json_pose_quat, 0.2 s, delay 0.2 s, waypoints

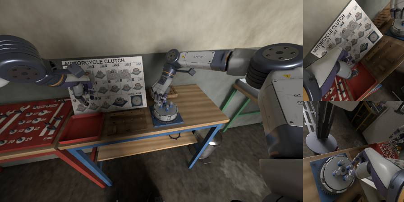R 535 -139 937, 0 0 -100, -63 78 0, 9, tips 15 30 125, 15 64 125, 7 43 74, -9 40 65, -21 40 59. L 498 176 1033, 0 0 -100, -97 26 0, 11, tips 15 -28 124, 15 -66 126, 7 -43 74, -10 -40 66, -22 -39 59. Base. Camera 134 -15 1307, 74 -13 -65, -18 -98 0
{"right": {"position": [0.535, -0.139, 0.937], "rotation": [0.001, -0.332, 0.943, 0.002], "gripper": 0.009, "thumb": [0.015, 0.030, 0.125], "index": [0.015, 0.064, 0.125], "middle": [0.007, 0.043, 0.074], "ring": [-0.009, 0.040, 0.065], "little": [-0.021, 0.040, 0.059]}, "left": {"position": [0.498, 0.176, 1.033], "rotation": [0.001, -0.608, 0.794, 0.000], "gripper": 0.011, "thumb": [0.015, -0.028, 0.124], "index": [0.015, -0.066, 0.126], "middle": [0.007, -0.043, 0.074], "ring": [-0.010, -0.040, 0.066], "little": [-0.022, -0.039, 0.059]}, "base": [0.000, 0.000, 0.000]}

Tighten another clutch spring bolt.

{"right": {"position": [0.534, -0.139, 0.936], "rotation": [-0.002, -0.712, 0.702, 0.005], "gripper": 0.008, "ring": [-0.009, 0.039, 0.064], "little": [-0.021, 0.040, 0.060]}, "left": {"rotation": [-0.001, -0.607, 0.795, 0.000], "gripper": 0.012, "thumb": [0.015, -0.027, 0.125], "middle": [0.007, -0.043, 0.073], "ring": [-0.010, -0.040, 0.065], "little": [-0.021, -0.039, 0.060]}, "base": [-0.001, 0.000, 0.000]}
